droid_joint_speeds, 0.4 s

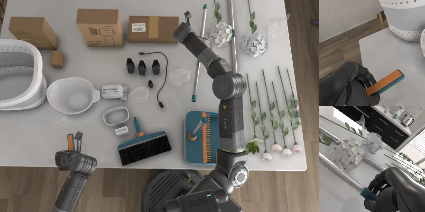R joints -52 143 19 51 -69 95 -49, 501 -573 1017, 7 -5 -100, -73 -68 -2, 15, tips 15 30 124, 21 61 125, 4 60 125, -12 58 121, -27 58 109. L joints 101 41 -85 107 58 -100 116, 546 188 1026, 20 -18 -96, -64 -77 1, 20, tips 15 -28 124, 21 -64 125, 4 -63 125, -13 -64 121, -28 -62 109. Torso joints 260. Camera 202 10 2171, 19 -20 -96, -70 -72 1

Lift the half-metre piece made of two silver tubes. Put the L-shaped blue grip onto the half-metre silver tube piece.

[-0.07, 0.06, -0.11, -0.06, 0.12, -0.05, -0.04, 0.99, 0.000, 0.000, 0.000, 0.000, 0.000, 0.000, 0.000, 0.000, 0.000, 0.000, 0.000, 0.000, 0.000, 0.000, 0.000, -0.30, -0.04, 0.30, -0.03, -0.18, -0.14, -0.12, 0.95, -0.003, 0.003, 0.002, 0.000, 0.000, 0.000, 0.000, 0.000, 0.000, 0.002, 0.003, -0.001, 0.000, 0.000, 0.000, 0.046]
